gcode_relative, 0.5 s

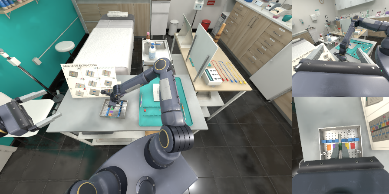R 537 -16 67, 29 38 -88, 81 -59 1, 9. L 413 175 436, 25 -96 -16, -94 -20 -27, 110. Base. Head -32 55. Camera 34 -37 787, 49 -30 -82, -52 -85 0

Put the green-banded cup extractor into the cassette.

T1 G91 G1 X0.2 Y-0.7 Z-24.9 A0.0 B0.0 C0.0 S0.3
